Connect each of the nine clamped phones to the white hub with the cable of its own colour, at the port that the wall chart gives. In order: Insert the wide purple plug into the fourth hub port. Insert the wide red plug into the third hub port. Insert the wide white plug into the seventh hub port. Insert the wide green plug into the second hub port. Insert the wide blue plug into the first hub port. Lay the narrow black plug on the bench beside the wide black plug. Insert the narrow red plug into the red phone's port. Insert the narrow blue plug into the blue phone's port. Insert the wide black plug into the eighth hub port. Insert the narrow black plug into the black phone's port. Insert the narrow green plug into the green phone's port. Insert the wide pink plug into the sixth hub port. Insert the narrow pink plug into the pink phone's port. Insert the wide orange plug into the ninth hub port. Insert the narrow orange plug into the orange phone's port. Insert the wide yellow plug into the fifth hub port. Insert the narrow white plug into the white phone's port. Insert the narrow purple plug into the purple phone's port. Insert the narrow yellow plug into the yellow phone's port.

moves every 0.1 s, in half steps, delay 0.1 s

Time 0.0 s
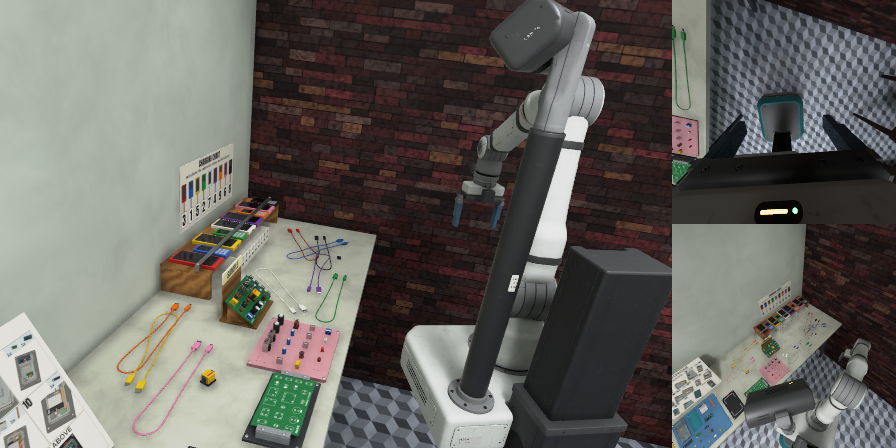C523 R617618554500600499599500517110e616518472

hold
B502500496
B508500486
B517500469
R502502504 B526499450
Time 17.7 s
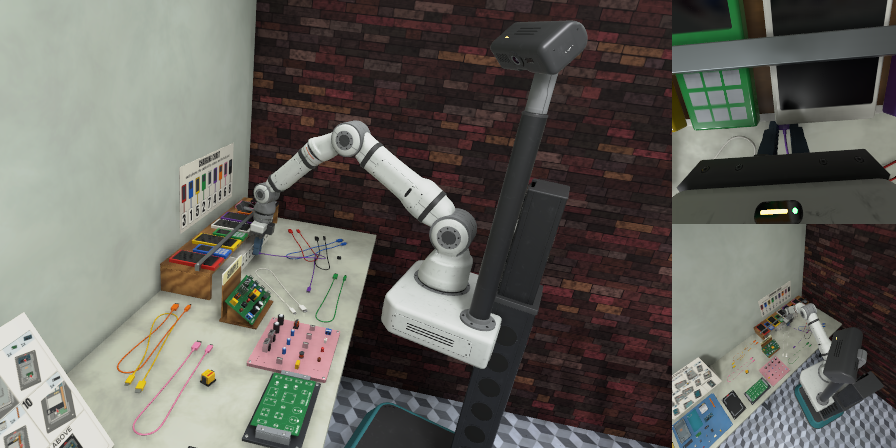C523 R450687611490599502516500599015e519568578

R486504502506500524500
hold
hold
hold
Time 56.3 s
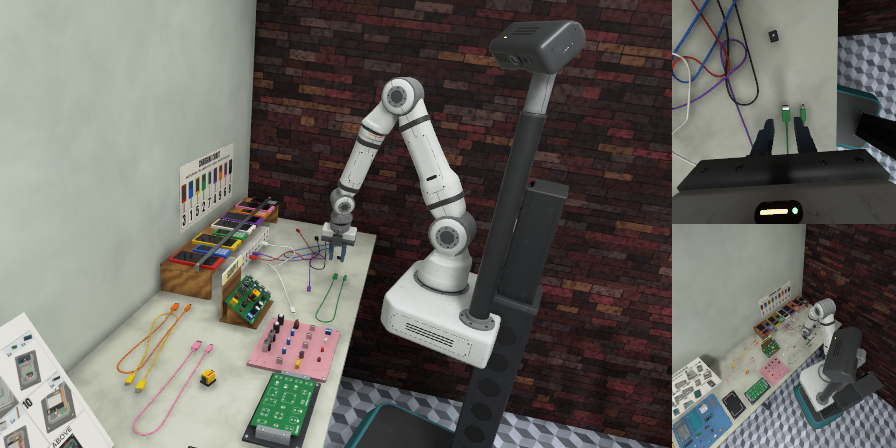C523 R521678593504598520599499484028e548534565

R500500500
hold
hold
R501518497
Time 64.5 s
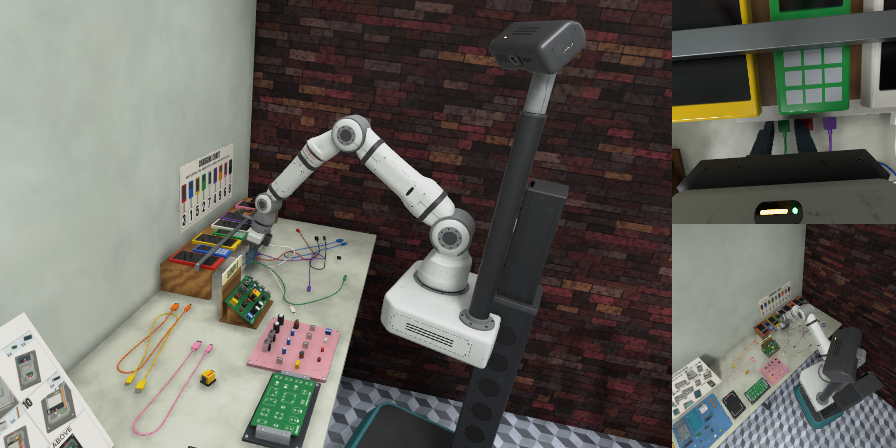C523 R446688595478597504516500599028e518563569

hold
hold
R500500500
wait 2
R508480499
R516458498
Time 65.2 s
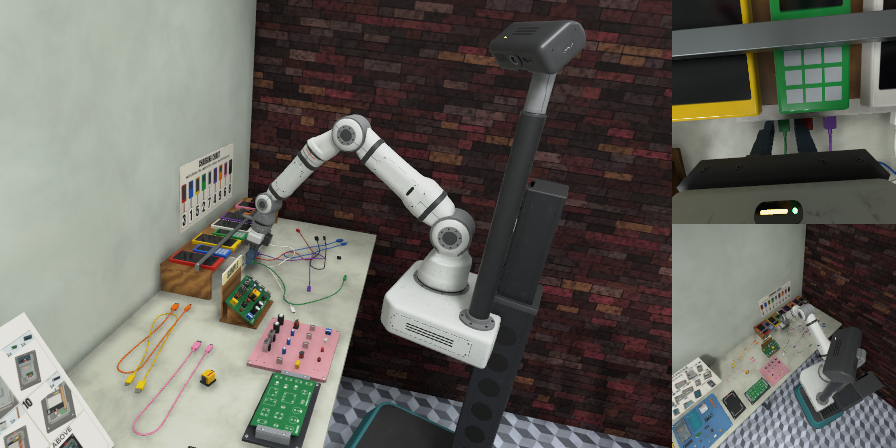C523 R447687595478598504516500599028e519562569

R529430497
R537414495499502498500
R551400503499508498500
R563398517500518500500
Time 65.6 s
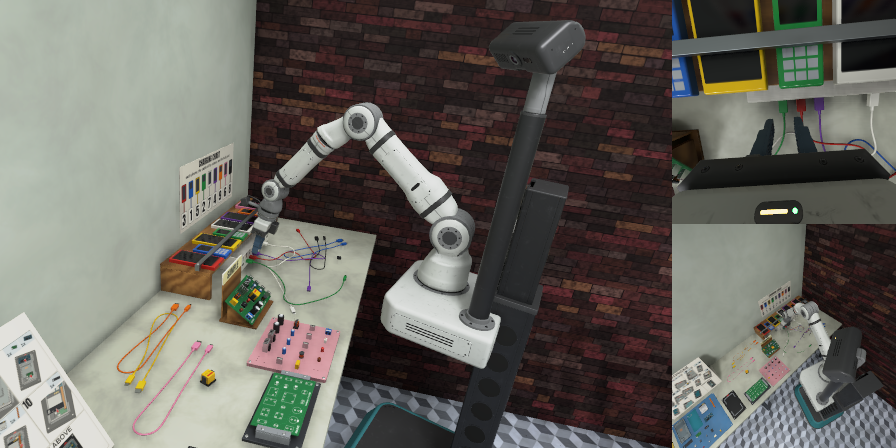C523 R454671594478598504518500598028e528549567

R578418546500540500500
R585448575499562498500
R588478598498578496500
R588492606499584498500
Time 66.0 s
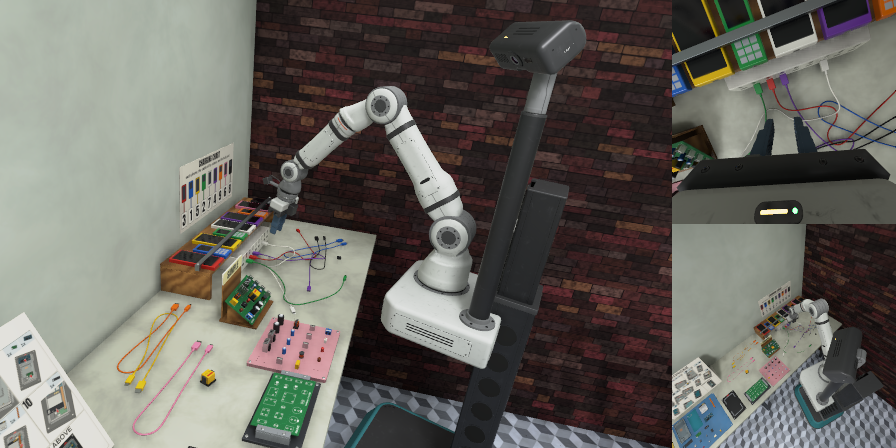C523 R470659607482598511553500585028e541539568

R587502609501586497500
R587504609502586499500
R587508609499586498500
R588510608500586500500
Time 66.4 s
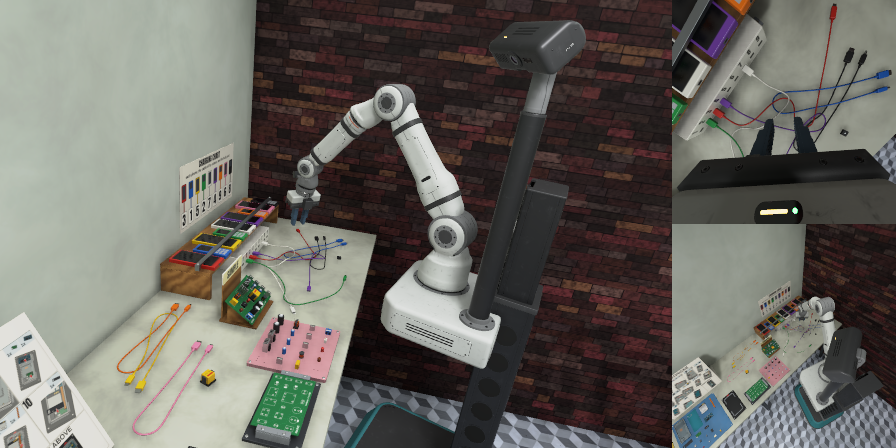C523 R488660628492598519591500541028e547539576

R588514608500586500500
R588516606500586500500
R587520605499586498500
R586524603499584498500
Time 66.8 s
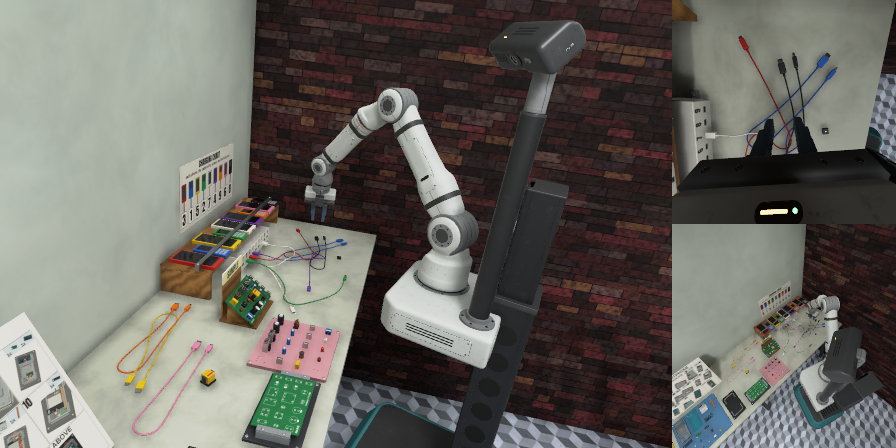C523 R505662649504598520599500483028e550543587

R585530601500582500500
R581536596500578500500
R566546576502564499500
R546556554502548499500
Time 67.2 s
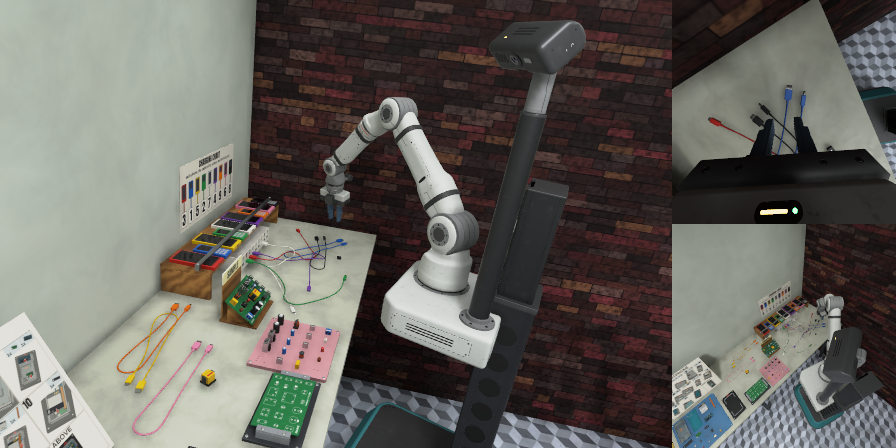C523 R521670668513598515576499435028e553552601

R525554529502526499500
R512544512500510500500
R503524503
hold
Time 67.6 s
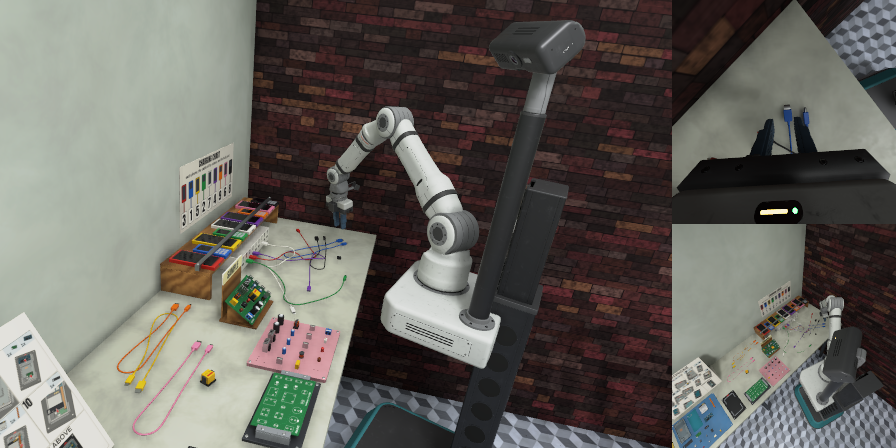C523 R525678672515598513568499427028e552558607

hold
R499500498
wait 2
R501516497501498502500
R504534494501496502500
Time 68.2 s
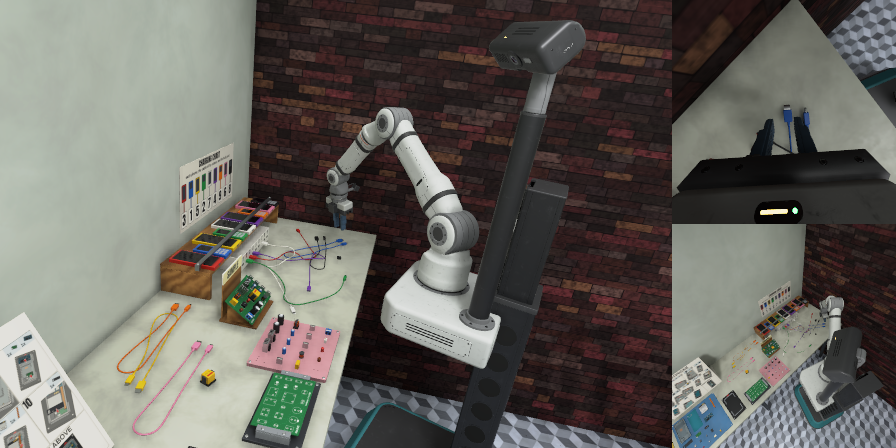C523 R525679672515598513568499427028e552558607

R505550491501494502500
R504550494
R502544495
R502530499
